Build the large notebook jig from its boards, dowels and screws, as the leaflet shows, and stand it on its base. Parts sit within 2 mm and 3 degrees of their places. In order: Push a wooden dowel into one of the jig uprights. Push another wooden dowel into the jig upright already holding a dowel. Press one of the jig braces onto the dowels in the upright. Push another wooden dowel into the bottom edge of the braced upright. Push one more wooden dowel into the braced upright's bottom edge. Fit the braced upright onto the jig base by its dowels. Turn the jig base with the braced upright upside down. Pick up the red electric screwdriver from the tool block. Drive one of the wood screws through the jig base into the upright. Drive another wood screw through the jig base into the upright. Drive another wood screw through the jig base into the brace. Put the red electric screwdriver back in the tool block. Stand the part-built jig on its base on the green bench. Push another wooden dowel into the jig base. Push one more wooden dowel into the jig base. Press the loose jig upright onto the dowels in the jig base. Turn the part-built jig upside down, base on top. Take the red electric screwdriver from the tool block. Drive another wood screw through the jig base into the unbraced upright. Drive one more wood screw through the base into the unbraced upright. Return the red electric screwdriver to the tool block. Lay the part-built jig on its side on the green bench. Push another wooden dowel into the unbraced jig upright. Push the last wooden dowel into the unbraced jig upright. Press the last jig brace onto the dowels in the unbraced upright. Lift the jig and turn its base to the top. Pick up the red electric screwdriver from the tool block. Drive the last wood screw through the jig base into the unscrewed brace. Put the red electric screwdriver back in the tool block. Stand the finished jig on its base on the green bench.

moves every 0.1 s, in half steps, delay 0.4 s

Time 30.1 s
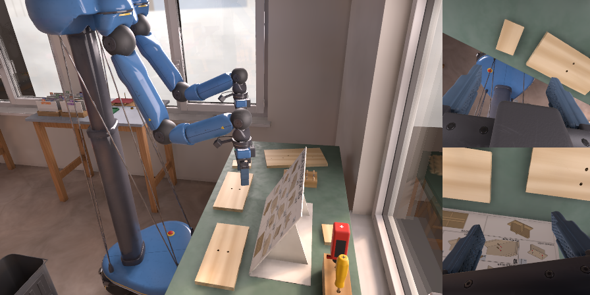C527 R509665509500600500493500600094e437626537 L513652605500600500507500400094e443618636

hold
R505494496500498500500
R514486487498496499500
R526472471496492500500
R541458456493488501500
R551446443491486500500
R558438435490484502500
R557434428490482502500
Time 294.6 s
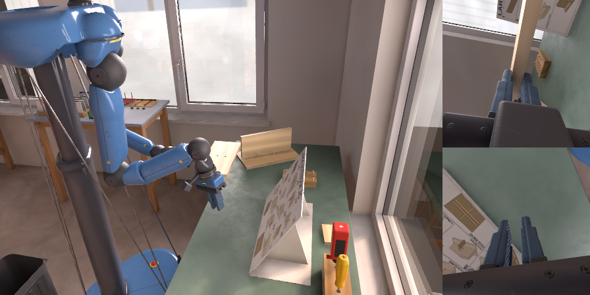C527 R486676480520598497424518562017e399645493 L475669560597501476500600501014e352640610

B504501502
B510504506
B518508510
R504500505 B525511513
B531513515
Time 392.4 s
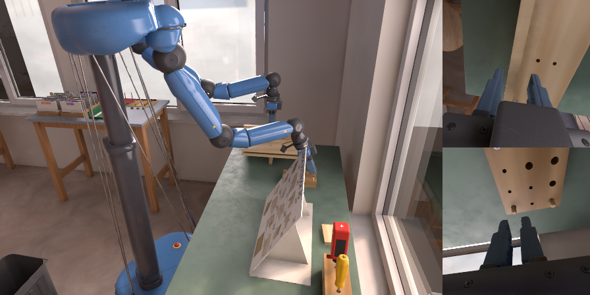C527 R589693558538592491523500597017e490636541 L554666632501600506476506403036e474614628

R501520498
R499526497
R500526500
R498524499
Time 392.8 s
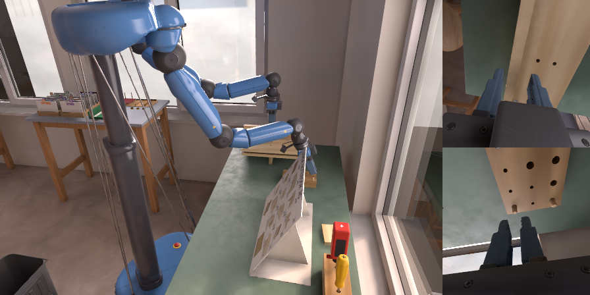C527 R589694558538592491523500597017e490636541 L554666632501600506476506403036e474614628

R500518500
R500512500
R500504500
hold
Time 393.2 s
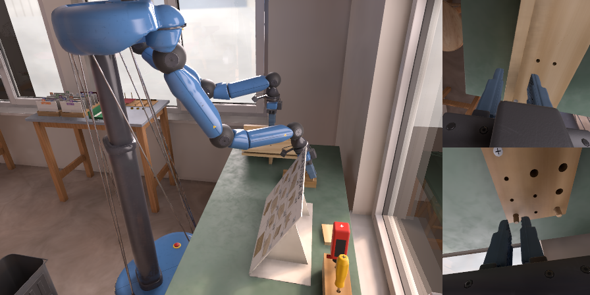C527 R590700557538592491523500597017e491636541 L554666632501600506476506403036e474614628

R498500499500500500483
hold
hold
hold
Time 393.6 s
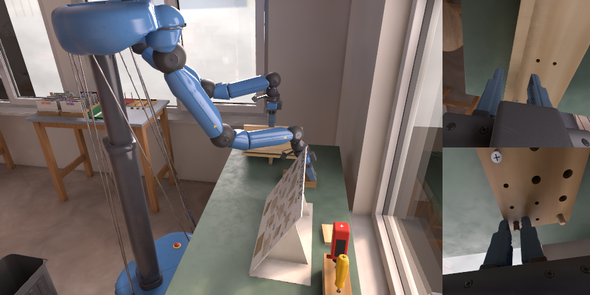C527 R590702557538592491523500597017e491635541 L554666632501600506476506403036e474614628

hold
hold
hold
hold
R500492500 L493496510498496499500
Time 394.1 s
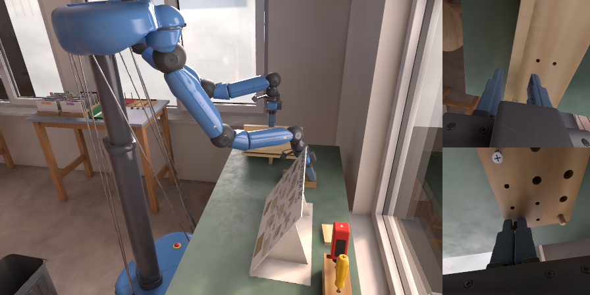C527 R590702557538592491523500597006e491636541 L554666632501600506476506403036e474614628

R499484502 L485492524499494497500
R495474504 L473492545500490496500
R493464510 L461490563501486494500
R479458528 L450492580499482493500
R465456547501498498500 L444494588500478491500
R452458568503498499500 L443496590500478491500
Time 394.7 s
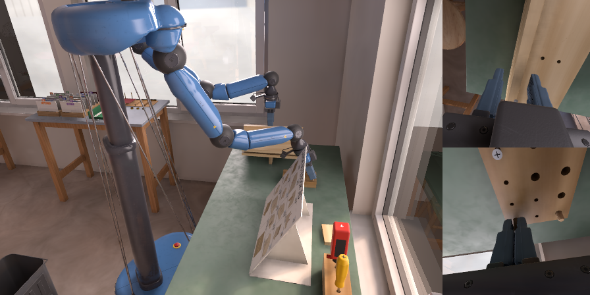C527 R589699558538592491523500597006e490636541 L551665637502600506480506402036e470618630

R443458581 L445498591500478491500
R438462587502498501500 L445500591500478491500
R438462590503498499500 L445500591502478492500
R437462589504498500500 L445500591502480492500
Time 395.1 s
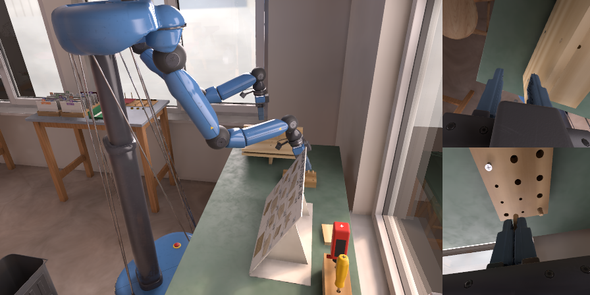C527 R582689567539592492522499598006e485638543 L539663656508599506496507400036e458627638

R437460589504498500500 L446500589499480493500
R437460589 L449500582499480493500
R439462588502498501500 L456500572501482494500
R447472578503498499500 L468502549502488496500
